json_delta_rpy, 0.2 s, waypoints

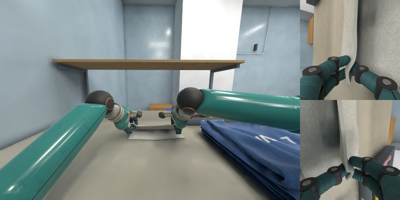R 636 -177 48, 77 -13 -62, 62 -6 78, 0, tips 0 -9 143, 12 6 144, -12 8 145. L 652 23 47, 74 -33 -59, -61 6 -79, 0, tips 0 6 147, 12 -7 147, -12 -7 147. Base. Head -6 9. Camera 194 -9 235, 98 -10 -15, -10 -99 0

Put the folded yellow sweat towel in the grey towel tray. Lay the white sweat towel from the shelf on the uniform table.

{"right": {"position": {"x": -14.5, "y": -1.9, "z": -3.5}, "thumb": {"thumb_x": 0.0, "thumb_y": 9.7, "thumb_z": -4.6}, "index": {"index_x": 0.0, "index_y": -4.2, "index_z": -2.3}, "middle": {"middle_x": 0.0, "middle_y": -8.6, "middle_z": -3.6}}, "left": {"position": {"x": -14.0, "y": -1.4, "z": -4.5}, "rotation": {"roll": 0.0, "pitch": 0.4, "yaw": 0.0}, "thumb": {"thumb_x": 0.0, "thumb_y": -18.5, "thumb_z": -9.4}, "index": {"index_x": 0.0, "index_y": 14.0, "index_z": -6.0}, "middle": {"middle_x": 0.0, "middle_y": 14.8, "middle_z": -6.5}}, "base": {"forward": 0.1, "left": -0.4, "turn_left": 0.0}}
